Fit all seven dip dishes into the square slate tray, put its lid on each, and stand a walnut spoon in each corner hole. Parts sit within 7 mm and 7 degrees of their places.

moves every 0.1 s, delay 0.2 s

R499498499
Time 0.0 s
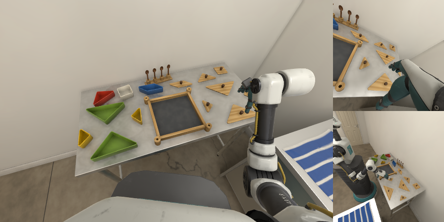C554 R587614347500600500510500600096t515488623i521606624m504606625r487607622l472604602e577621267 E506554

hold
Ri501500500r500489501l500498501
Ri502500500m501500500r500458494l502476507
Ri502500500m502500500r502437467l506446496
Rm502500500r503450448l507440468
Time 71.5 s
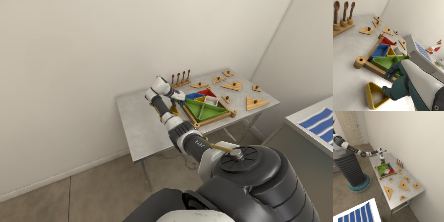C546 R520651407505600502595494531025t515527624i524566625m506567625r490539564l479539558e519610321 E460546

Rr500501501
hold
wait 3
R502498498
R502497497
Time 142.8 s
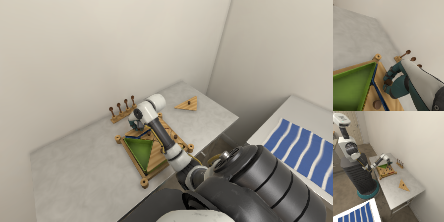C546 R466646357502600499406502534010t514531624i523554625m507558625r490543556l478542551e527632291 E460546

hold
hold
R500499500
hold
hold
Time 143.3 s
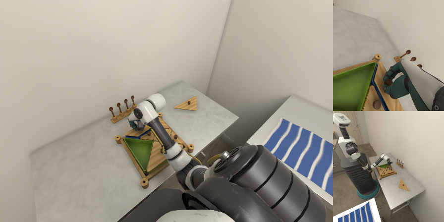C546 R466646357502600499406502534010t514531624i524554625m506558625r490543556l478542551e527631291 E460546

hold
R498502499499502500500
R497506499499503501500
R497507498499502501500
R499507498
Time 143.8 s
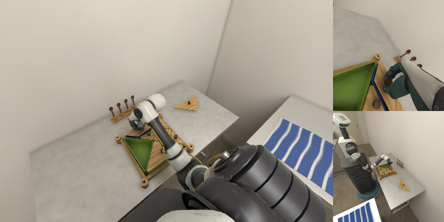C546 R466647357502600499406502535010t514531624i524554625m506558625r490543556l478542551e526631291 E460546

R500506499
R500505499
R500503499
hold
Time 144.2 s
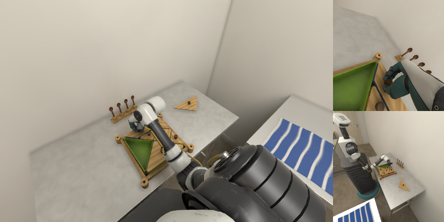C546 R466650357501600497407502536010t514531624i524554625m506558625r490543556l478542551e527632290 E460546

hold
R499498499t501507498i500499500m500495498
Rt500502499m500498499
Rt500499500i500501500m500501500
R500498499t500497500i500504500m500503500
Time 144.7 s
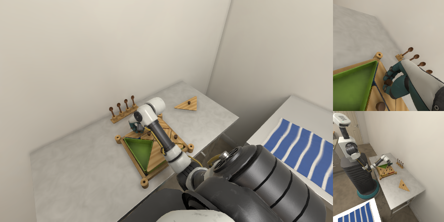C546 R465651357501600497407502536010t514531624i524554625m506558625r490543556l478542551e527632289 E460546

Rt500495500i500506500m500505500
R500496499t500493500i500514500m500510500r500498503l501498503
R500487499t501497500i500511500m500508500r500499503l501497504
R501478501500501500500t501498500i500509500m500506500r500498506l500499504
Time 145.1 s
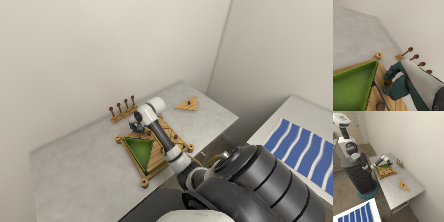C546 R466651357501600498407502536019t514527624i524559625m506562625r490543556l478542551e527632289 E460546

R511478509500505500500t501498501i500505501m500504501l500499502
R524484520500510499500r500500502l500500502
R538491531501515499500t500499500r500500502
R545496538501518500500r500500502l501500502
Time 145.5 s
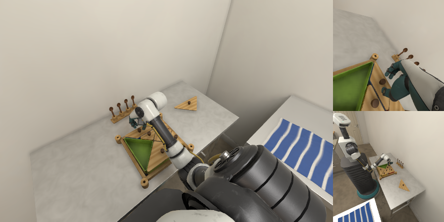C546 R469644360501600497409502541033t515523625i524570625m506570625r490541562l478540555e529631293 E460546

R548499541501520500500
R548500541501520500500r500500502l500500502
R548500541501520500500l500500502
R548502540501520500500
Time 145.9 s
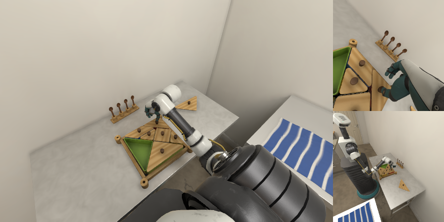C546 R487643376501600498423502564034t515522624i524571626m506571626r490541564l479540557e548625303 E460546

R548504541501520500500r500500501
R548506541501520500500
R548506541501520500500
R548508541501520499500
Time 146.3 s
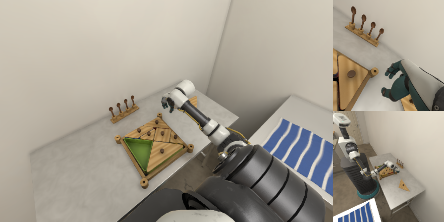C546 R508645394500600498444502583034t515522624i524571626m506571626r490541566l478540559e565615310 E460546

R547509541501519499500
R546511540502519499500
R542512536502518500500
R535512530501515500500
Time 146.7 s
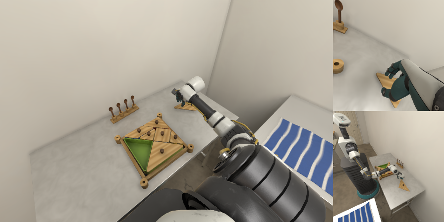C546 R528649412500600499470501595034t515522624i524571626m506571626r490541566l478540559e568609314 E460546

R524510520501510499500
R514508512501506499500
R506505504500503499500
hold
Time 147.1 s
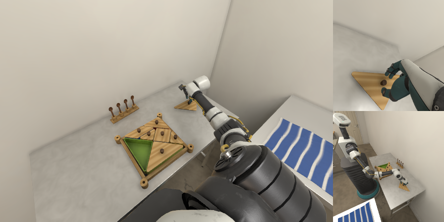C546 R542654423499600500489500599034t515522624i524571626m506571626r490541566l478540559e562607319 E460546

hold
hold
R499498499
hold
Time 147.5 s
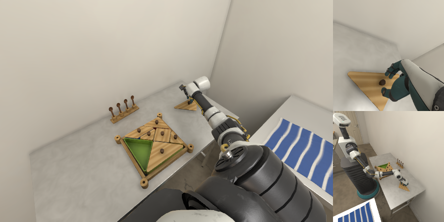C546 R543655424500600499491501600034t515522624i524571626m506571626r490541566l478540559e560607320 E460546

hold
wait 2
R499497498
hold
R500497499
